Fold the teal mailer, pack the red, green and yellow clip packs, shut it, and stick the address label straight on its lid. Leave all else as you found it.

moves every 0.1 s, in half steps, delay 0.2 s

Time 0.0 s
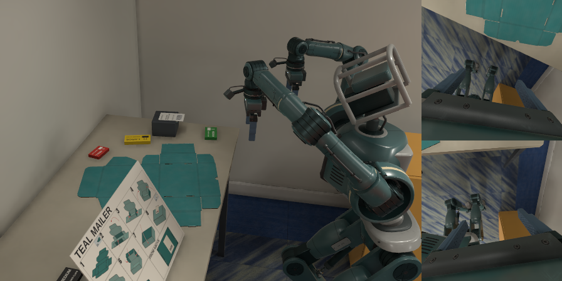C529 R585677650500600501500499600110e652641679 L538675581500600501500499600110e571634514

hold
R500496500 L500496500
R500488500e500488500 L500488500e500488500
R500474500e500474500 L500474500e500472500
R500462500e500462500 L500462500e500460500
R500452500e499456498 L500452500e501456502
R500446500e499452496 L500446500e501456504
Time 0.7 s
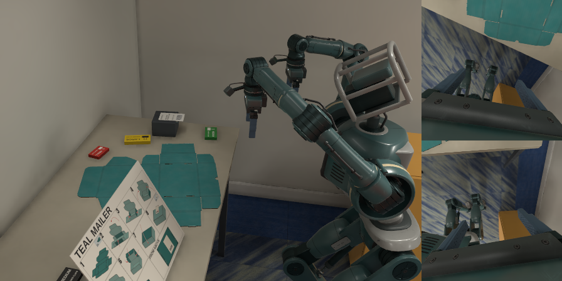C529 R585673650500600501500499600110e652638679 L538671581500600501500499600110e571632514

R500450500e499454498 L500450500e501456502
R500456500e500456500 L500456500e500456500
R500460500e501458502 L500458500e500456500
R500458500e500458500 L500458500e500458500
R500456500e500458500 L500456500e500458500
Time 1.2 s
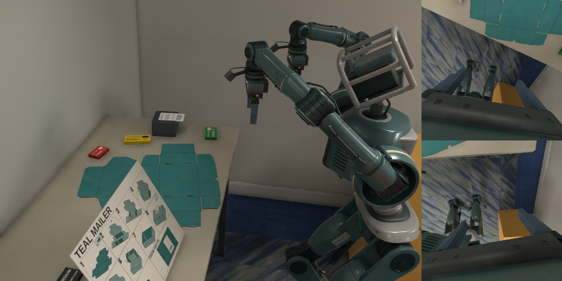C529 R585660650501600501500499600110e652626679 L538658581500600501500499600110e572620515

R500456500e500456500 L500456500e500458500
R500458500e500456500 L500458500e500456500
R500460500e500456500 L500460500e500456500
R500458500e500458500 L500460500e500458500
R500458500e500458500 L500458500e500458500
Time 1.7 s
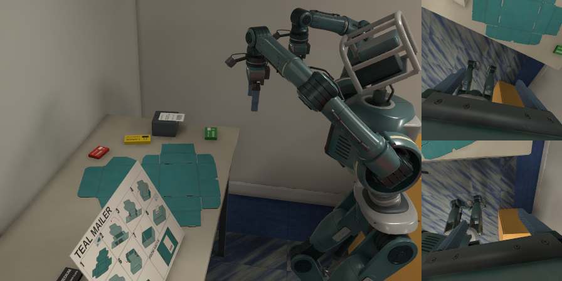C529 R585649650501600501500499600110e652615679 L538647581500600501500499600110e572609515

R500458500e500458500 L500458500e500458500
R500460500e500458500 L500458500e499458498
R500466500e501460502 L500466500e497460497
R500476500e500468504 L500476500e496466495
R500488500 Le499480498
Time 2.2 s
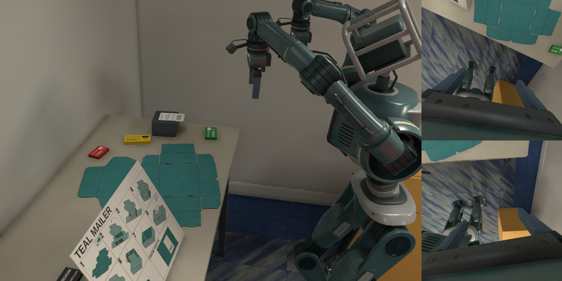C529 R585638650500600501500499600110e652604679 L538636581500600501500499600110e572598515

hold
hold
hold
hold
hold
L500498500 B502498500
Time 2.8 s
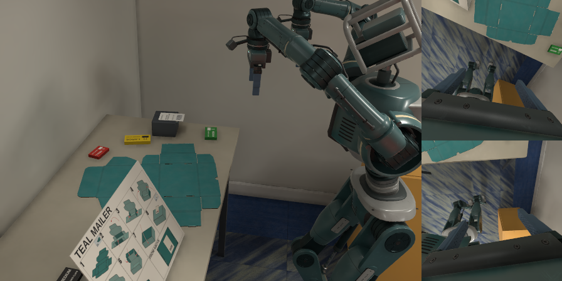C529 R585636650500600501500499600110e652600679 L538634581500600501500499600110e571593514

B505493501
B509488502
B513482504
B518478504
B521473505
B524470506
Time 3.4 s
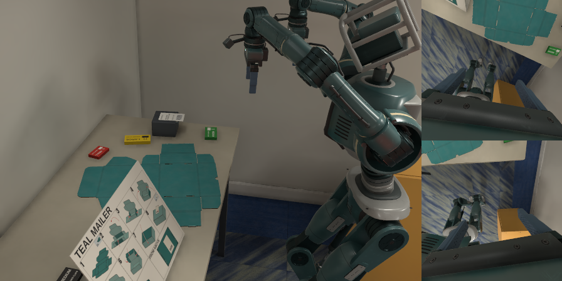C529 R582636654500600501500499600110e648600684 L535634584500600501500499600110e568593518

B525467506
B527465506
B529463507
B530462508
B530462507
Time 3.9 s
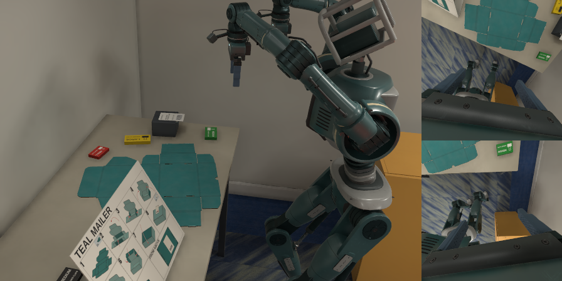C529 R567636669500600501498499600110e633600700 L522634598500600501498499600110e557593532

B529462507
B528463507
B526466506
B524469505
B521473505
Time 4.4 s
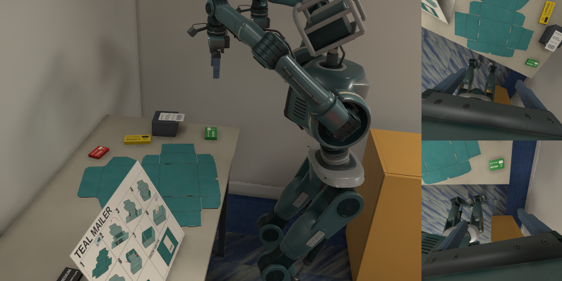C529 R549636687500600501495499600110e614600719 L506634615500600501495499600110e542593550

B518477505
B514482504
B511486503
B507491501
hold
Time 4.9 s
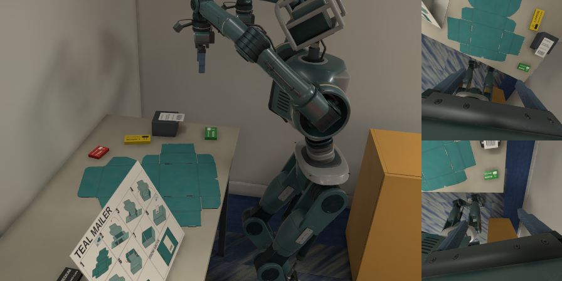C529 R536636699501600501493499600110e601600732 L494634626500600501493499600110e532593562

hold
hold
hold
hold
E503502
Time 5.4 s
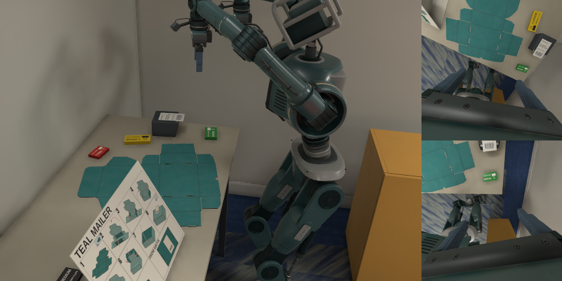C529 R535636700500600501493499600110e599600734 L493634628500600501493499600110e530593564

E521515
E548534
E572552
E579557
E563545
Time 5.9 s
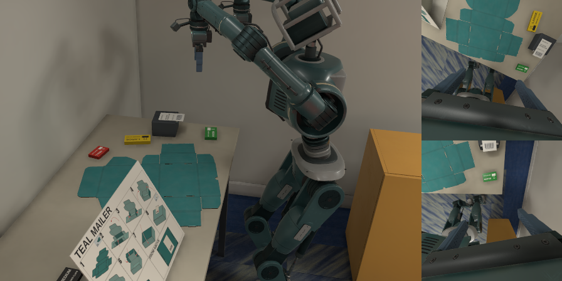C529 R535636701500600501493499600110e599600734 L493634628500600501493499600110e530593564

hold
hold
hold
hold
hold
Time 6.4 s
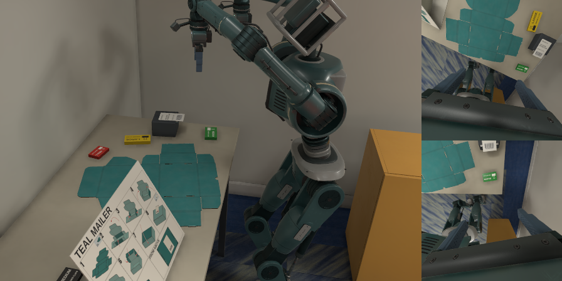C529 R534636701500600501493499600110e599600734 L493634628500600501493499600110e530593564

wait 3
L502502506502498498500
L505508514508496497500
L509512523514494495500
L512514531519492491500e495506492
L515518541523490487500e494506494
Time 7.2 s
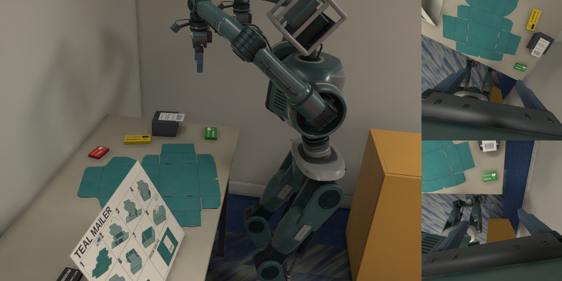C529 R534636701500600501493499600110e599600734 L493635630501600505491496600110e530594564

L519518551527486484500e491510491
L524516558531480480500e487516487
L528512562536476474500e487518483
L532508568540472469500e485520481
L531500572541466463500e485520481
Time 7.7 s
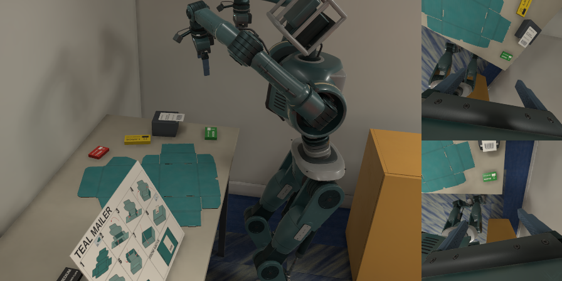C529 R534636701500600501493499600110e599600734 L498639642513595529476475594110e528596561

L533492574541462457500e483524481
L527482572541456449500e483526477
L519472569542452441500e482530475
L510466563541448433500e482532475
L496464556539444426500e482534473
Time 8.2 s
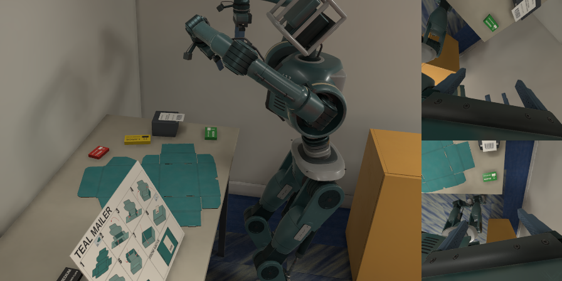C529 R535636701500600501493499600110e599600734 L506637661528569567435463566110e524602557

L481466547535440420500e482536473
L466470534530438414500e484538473
L451482521526436408500e484540473
L437498508522436403500e486540473
L430520493519434401500
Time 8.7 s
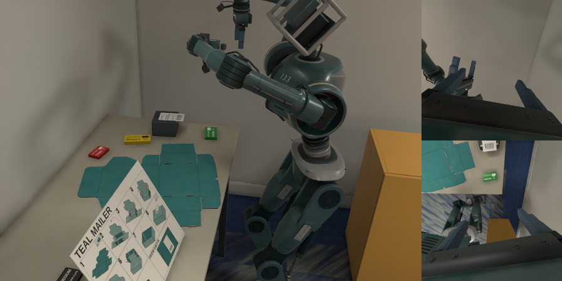C529 R534636701500600501493499600110e599600734 L501629673517526595402511515110e519610551

L425544479515434399500
L428568467511434396500
L437592456505434398500
L452612443499434400500e494540476
L470626434494436405500e496540474
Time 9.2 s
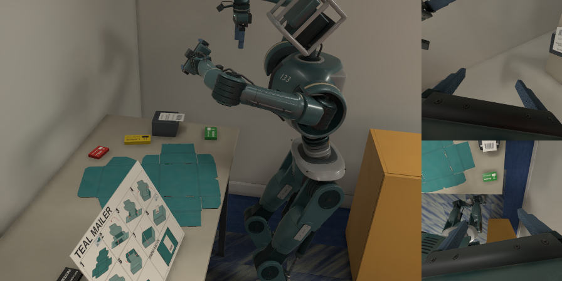C529 R534636701500600501493499600110e599600734 L483640668474516595455585474110e516621544

L491638425490436409500e498538476
L511638419486438415500e499534480
L534636412481440419500e499534480
L550628409477444424500e499534484
L564618406472448432500e501530484
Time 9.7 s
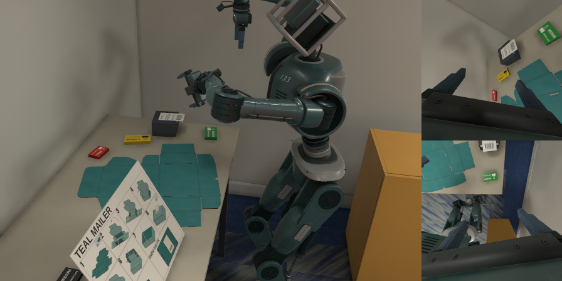C529 R534636701500600501493499600110e599600734 L481674649453554570549582469110e515631537

L576604407470454438500e503526484
L580588411469458446500e503524486
L582572413467462452500e503522490
L580556419467468458500e501522490
L573542425470474464500e505520492
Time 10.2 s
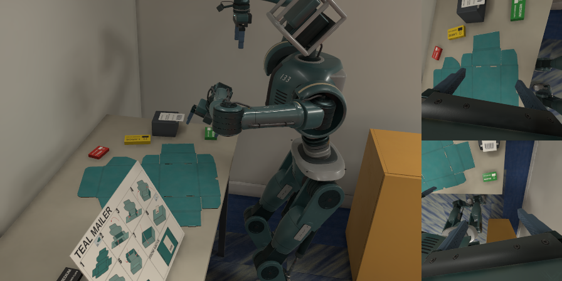C529 R534636701500600501493499600110e599600734 L499701625472590534593534488110e516639532

L566532434472478470500e503514492
L558526444476484476500e500518494
L545512455479488483500e500510496
L534508466485490487500e500506496
L524506478489494491500e500504498
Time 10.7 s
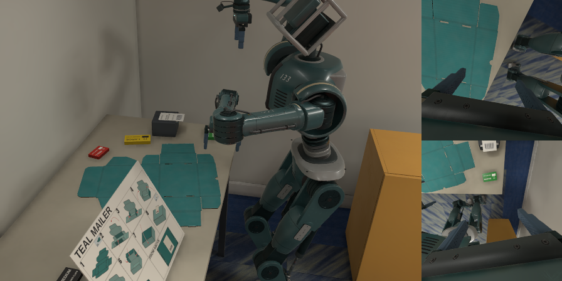C529 R534636701500600501493499600110e599600734 L517710608494600507600505503110e516645530

L511504487
L504502496498498498500
hold
hold
hold
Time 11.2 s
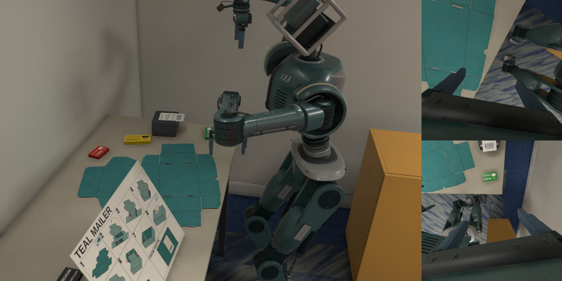C529 R534636701500600501493499600110e599600734 L522711603500600500600500508110e517646529

hold
R496502502498500502500
R488508503494500504500
R482512505488502503500
R476518504484502505500
R468522504481502509500
R460526505477502511500
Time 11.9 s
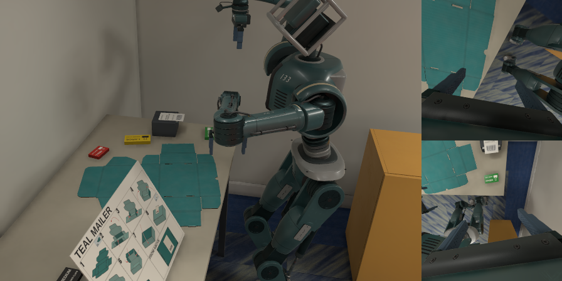C529 R532638701499600496494504600110e598602736 L522711604500600500600500508110e517646529

R452532503473502510500
R444540500471502510500e470558534
R438546496471502510500e462568536
R433550488467502510500e456574533
R427556479467502510500e450578529
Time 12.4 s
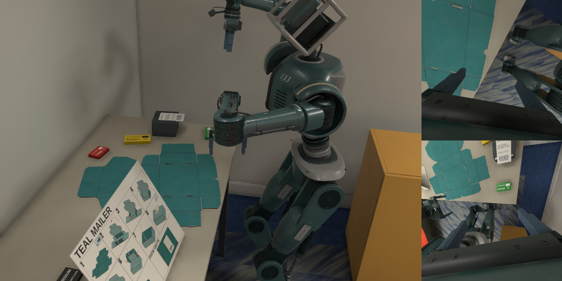C529 R522645702491596475494524597110e593614744 L522711604500600500600500508110e517646529

R424560469467500508500e444576522
R421566457467500508500e437580516
R420570443467498508500e429584509
R419572428470496506500e422584499
R425574419474496502500e414580490
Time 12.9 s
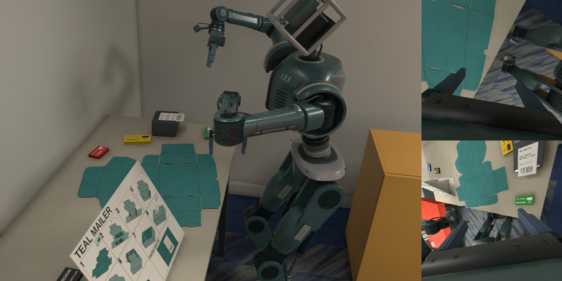C529 R503660695484584448492551585110e579634751 L522711604500600500600500508110e517646529

R433576415480496495500e413574480
R443576416491496487500e408564470
R451574419501496480500e402552459
R459574417508496476500e401544449
R466572414516496477500e400534439
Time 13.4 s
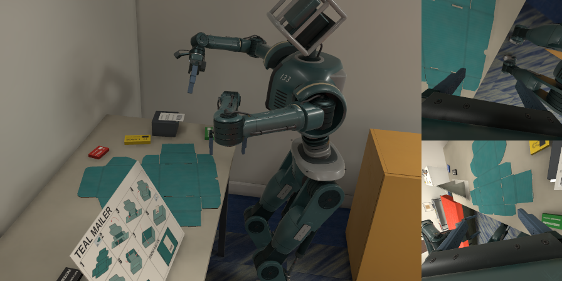C529 R484679675488572431490568573110e556655747 L522711604500600500600500508110e517646529

R472568414521494479500e404520434
R478562414525494484500e411514428
R481556419529494488500e417504424
R485550425533494492500e425496423
R487542431534494494500e429486419
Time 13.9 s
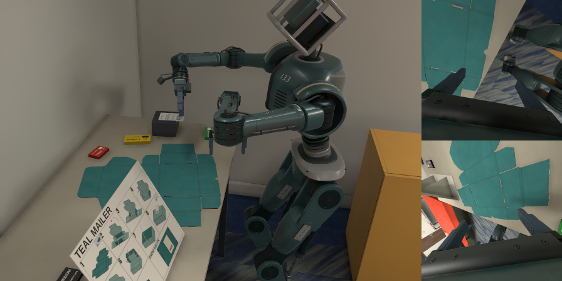C529 R476697653506581442499558581110e531663731 L522711604500600500600500508110e517646529

R486536437534494498500e437480420
R485530447534496504500e447474424
R485522457534496506500e457478427
R486516463532498508500e464478432
R486512469527498510500e472476440
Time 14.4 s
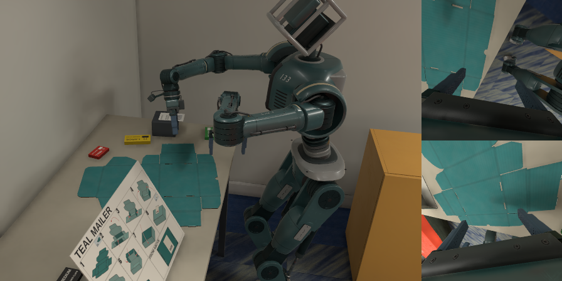C529 R472708635512594469496531595110e513659710 L521711604500600500600500508110e517646529

R486506475523498512500e477474448
R487502481521500511500e481478453
R489502485517500509500e487484461
R491500489514500507500
R494500494508500505500
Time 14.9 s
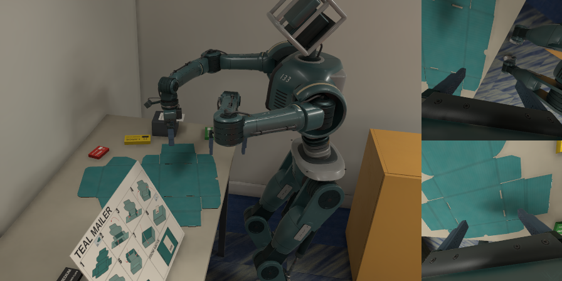C529 R468711628504600493493507600110e506653695 L522711604500600500600500508110e517646529

R498500496
hold
hold
hold
R498534498 L498516498500500500485
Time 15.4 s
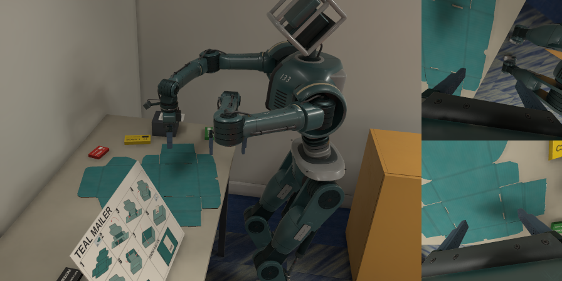C529 R467711626500600500493500600110e505652691 L522711604500600500600500508110e517646529

R496568496500500500490 L498530498500502500471
R496596494 L496538496
R495600492500498502500e503544478 L496538498500500500466
R497600492e504544474 L498540496
R495590492e506540474 L498538498500500500469
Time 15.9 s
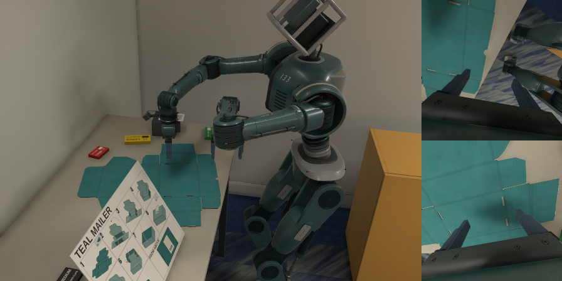C529 R466726625501600500493500600100e505658688 L521717603500600500600500507087e517649529

R498570496 L498538498
R498546500 L496538498500500500472
R500536500 L498540496
R500534500 L498538498500500500476
R500526500502500500500 L496538498
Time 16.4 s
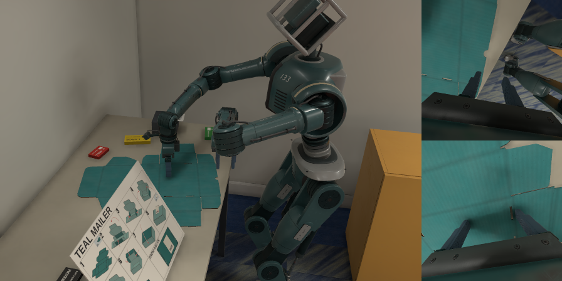C529 R466744624500600500492500600100e506667683 L520728602500600500600500507042e517654529

L494540498500500500472
L494540496
L494538496
L496536498
L494534500
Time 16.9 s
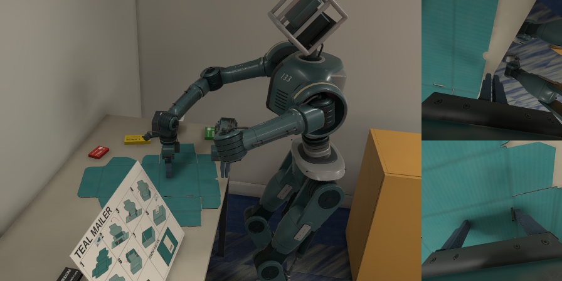C529 R466745623500600500492500600100e507668682 L520738601500600500600500507000e518660530

L496534498
L496532498
L498520500
hold
hold
